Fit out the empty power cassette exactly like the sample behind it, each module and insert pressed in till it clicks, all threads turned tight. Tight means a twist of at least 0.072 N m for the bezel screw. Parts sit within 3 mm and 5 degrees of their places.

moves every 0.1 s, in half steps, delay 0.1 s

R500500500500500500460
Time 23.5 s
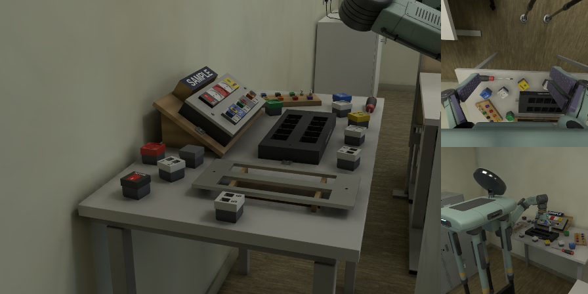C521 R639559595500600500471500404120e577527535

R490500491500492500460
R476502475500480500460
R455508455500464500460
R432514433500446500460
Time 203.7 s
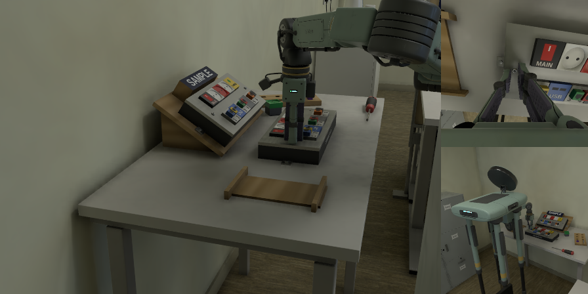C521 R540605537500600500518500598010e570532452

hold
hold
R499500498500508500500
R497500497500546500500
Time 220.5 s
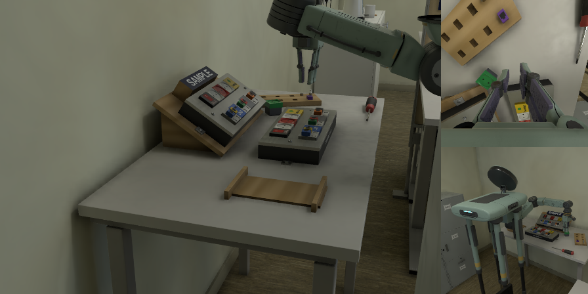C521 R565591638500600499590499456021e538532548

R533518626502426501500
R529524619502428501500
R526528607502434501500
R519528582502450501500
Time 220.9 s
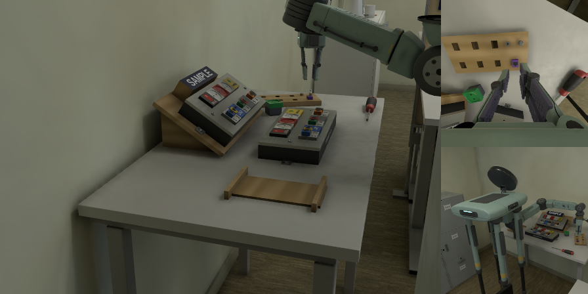C521 R572595663500600499600500508021e550534573

R513528557502466501500
R505526534502478501500
R499526521502486501500
R499520511
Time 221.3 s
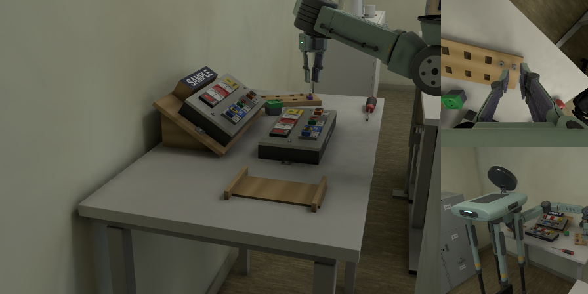C521 R575600674500600499595500531021e559538585

R499514504500498500500
R500510500
R499508498
hold
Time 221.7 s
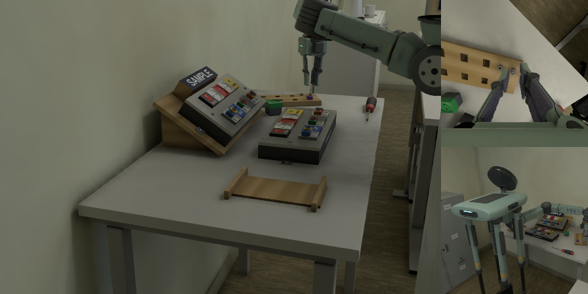C521 R575603675500600499595500533021e560540587

R498502501
hold
R500502500
hold
hold
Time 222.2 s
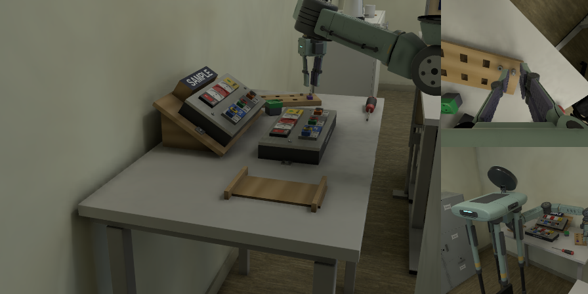C521 R575603675500600499595500533021e560540586

hold
R499508498
R497518497
R498522499
R500518500502498499480
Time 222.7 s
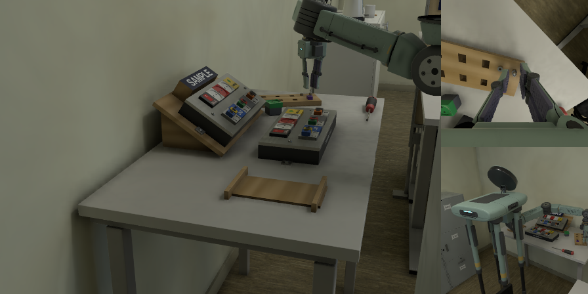C521 R574606675500600499595500533021e559541586

R500510500
R498502501501502502500
hold
hold
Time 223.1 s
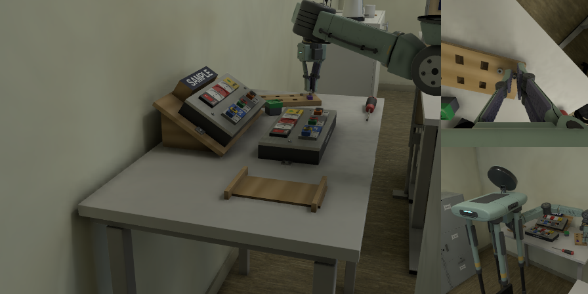C521 R574607675500600500595500532009e559542586

hold
hold
hold
R499484498
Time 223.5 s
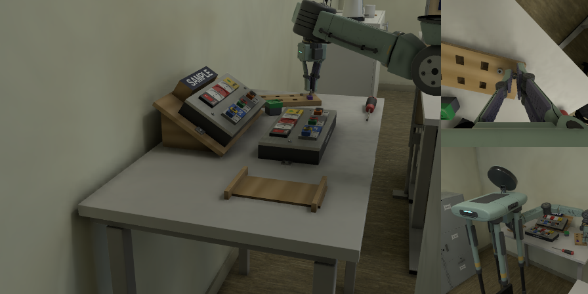C521 R574607675499600500595500532008e559542586

R500468494500496500500
R496462478500482500500
R493468456499464498500
R485474427499442498500
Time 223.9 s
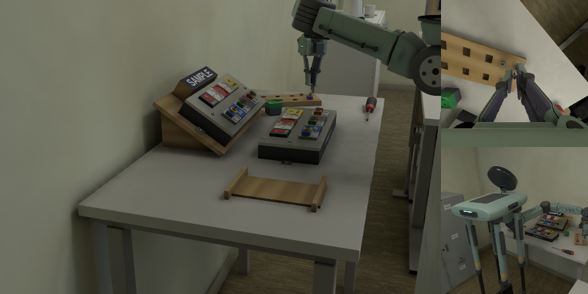C521 R574601672499600500591501541008e558539584

R481476402500422500500
R479478386498410499500e441470398
R479482377498404499500e437500392
R476488374498400499500e442508389
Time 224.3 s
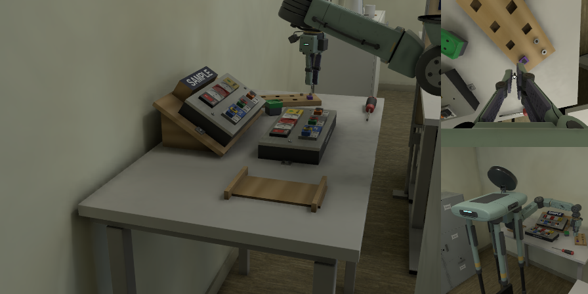C521 R570596651499600501554500584008e547531566

R476492374498398499500e452508384
R476494374498398499500e465494381
R479498377498404499500e472504383
R481502393498414499500e479508396
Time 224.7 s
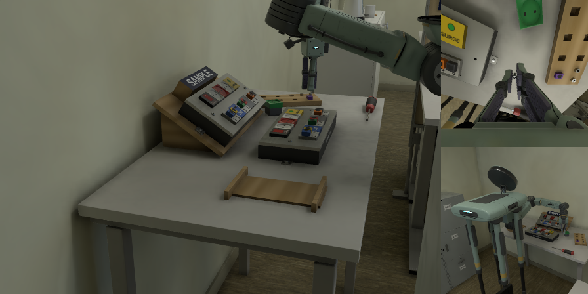C521 R565595624499600501484499599008e537531542

R483508411498428499500e490504412
R487510435498446499500e499494434
R492510454499464498500
R494510470500476500500
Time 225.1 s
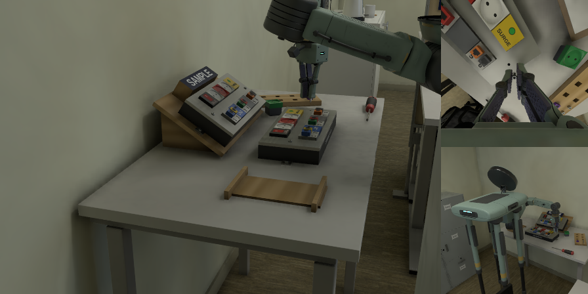C521 R562596607500600500440500580008e534531522

R497512482500484500500
R497512490
R499510496
R499508498
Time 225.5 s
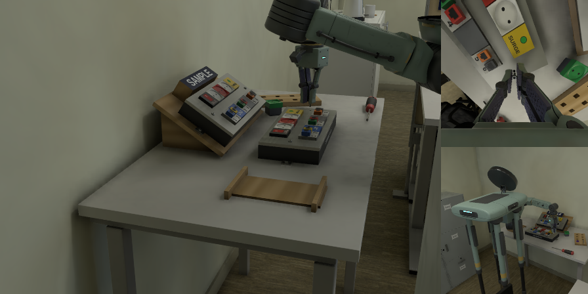C521 R561599603500600500433500574008e535531517

R500506500498498501500
R500504500
R500502500500500500500
hold
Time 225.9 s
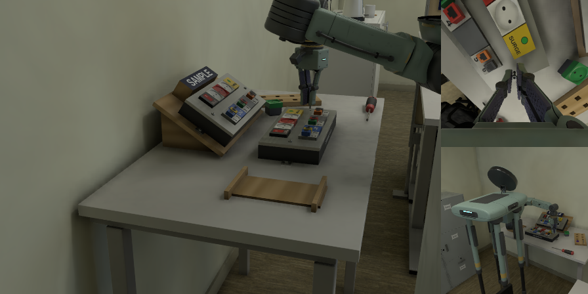C521 R561600603500600500432500574008e534531518

hold
hold
R501504502
R502506501
R502510501
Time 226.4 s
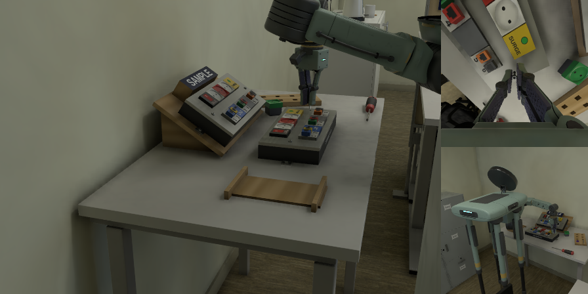C521 R561600603500600500433500574008e534532517

R500510500
R500508500
hold
hold
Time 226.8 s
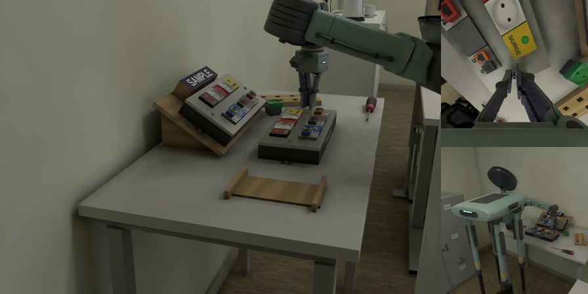C521 R561602604500600500433500574008e534532518

hold
R500510500
R500520500
R500516500
R502506501
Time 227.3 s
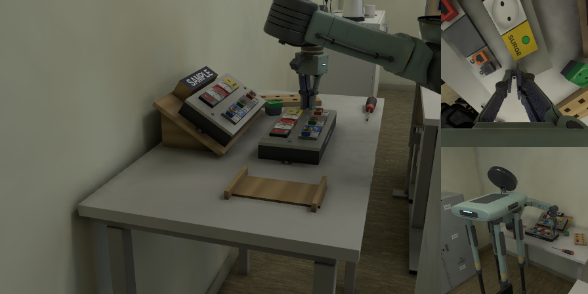C521 R561604604499600500432500574008e534533518

hold
hold
R499504502500548500500
R495502503500594500500
